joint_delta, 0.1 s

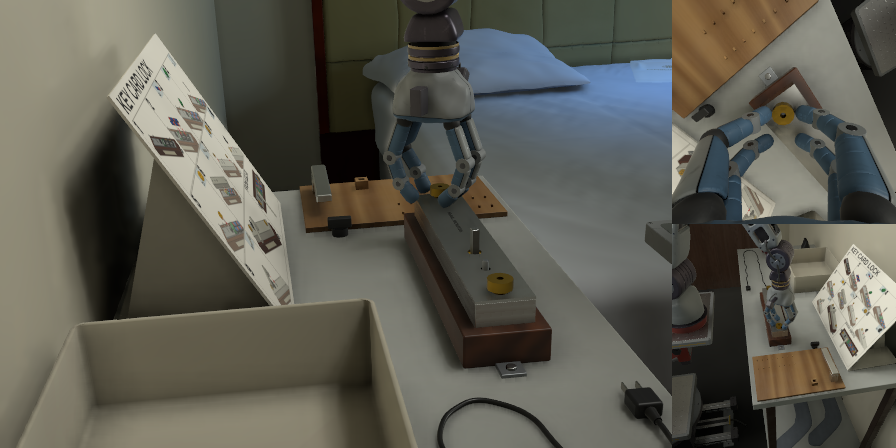R joints 22 15 131 0 34 -167, 669 -143 880, 0 0 -100, -82 57 0, 26, tips 18 -21 146, 18 21 147, -18 21 147, -18 -21 146. Torso joints 341. Camera 855 799 1205, -6 -93 -36, -99 9 -5

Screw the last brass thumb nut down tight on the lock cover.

R501501499500500524492t500504500i500495500m500495500r500505500
